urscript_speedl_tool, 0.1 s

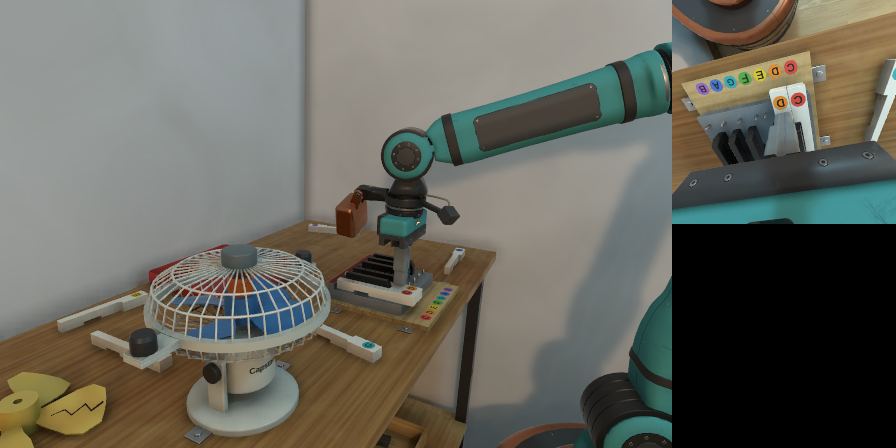R 124 310 768, 0 100 0, -48 0 -88, 0. Camera 373, 1 27 96, 100 -2 0

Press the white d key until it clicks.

speedl(in_tool([-0.001, -0.004, 0.044, 0.00, 0.00, 0.00]), a=5)
rq_move(255)
